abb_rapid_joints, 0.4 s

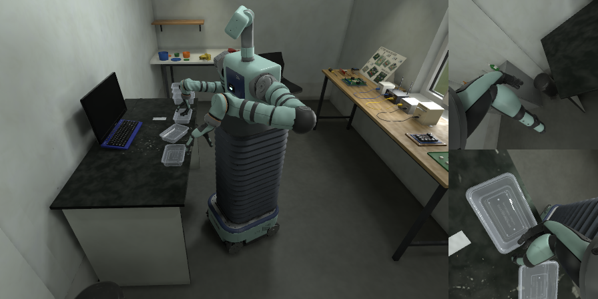R joints -24 34 21 129 78 -116 -129, 261 -453 87, 72 -15 -67, -66 14 -74, 22, tips 13 22 105, 18 57 105, 4 57 105. L joints 38 90 -26 134 89 -84 83, 419 300 303, 0 0 -100, -100 0 0, 81, tips 13 10 103, 18 -89 104, 3 -90 105. Torso joints 280. Base. Camera 717 1082 881, -38 -73 -57, -89 46 0
T_ROB_R: MoveAbsJ [-23.8,33.6,20.7,129.0,78.4,-116.0,-129.2], vmax, fine, tool0;
T_ROB_R: g_MoveTo 22.4;
T_ROB_R: Set_thumb [12.8,21.7,104.6];
T_ROB_R: Set_index [17.6,56.8,105.5];
T_ROB_R: Set_middle [3.5,56.7,105.3];
T_ROB_L: MoveAbsJ [38.0,90.4,-26.0,133.5,89.0,-83.9,83.3], vmax, fine, tool0;
T_ROB_L: g_MoveTo 80.6;
T_ROB_L: Set_thumb [12.7,10.3,103.3];
T_ROB_L: Set_index [17.8,-89.0,104.3];
T_ROB_L: Set_middle [3.4,-89.5,105.2];
Set_torso [280.3];
Set_base [0.0,0.0,0.0];

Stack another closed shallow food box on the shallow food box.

T_ROB_R: MoveAbsJ [-23.8,33.5,20.7,129.0,78.4,-116.0,-129.2], vmax, fine, tool0;
T_ROB_R: g_MoveTo 22.5;
T_ROB_R: Set_thumb [12.7,21.8,104.6];
T_ROB_R: Set_middle [3.5,56.8,105.3];
T_ROB_L: MoveAbsJ [38.1,90.4,-26.1,133.5,89.1,-84.0,83.3], vmax, fine, tool0;
T_ROB_L: Set_thumb [12.7,10.2,103.3];
T_ROB_L: Set_middle [3.4,-89.5,105.3];
Set_base [13.6,24.6,-11.5];
